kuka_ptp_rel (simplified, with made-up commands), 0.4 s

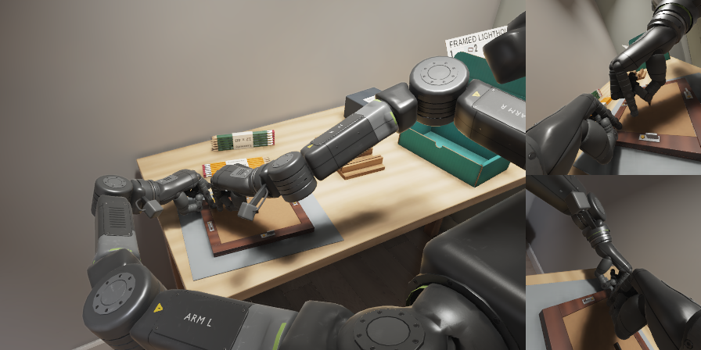R joints 105 -1 -112 87 33 -54 93, 564 167 48, 35 13 -93, 83 42 37, 0, tips 21 44 80, 18 47 124, 7 44 75, -10 40 66, -22 39 60. L joints 75 36 -68 48 139 -71 -72, 613 178 23, -8 -54 -84, -36 80 -48, 0, tips 21 -44 80, 22 -49 125, 6 -44 74, -10 -40 66, -23 -39 60. Torso joints 210. Base. Camera -43 396 608, 70 -39 -60, -50 -87 -2

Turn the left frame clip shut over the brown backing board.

R: PTP_REL {A1 -4.11, A2 -1.28, A3 3.95, A4 -1.75, A5 -3.96, A6 4.61, A7 -14.20}
L: PTP_REL {A1 0.06, A2 0.03, A3 0.00, A4 0.04, A5 0.00, A6 -0.01, A7 0.05}
L: SET_index({index_x -0.5, index_y 1.8, index_z -1.2})
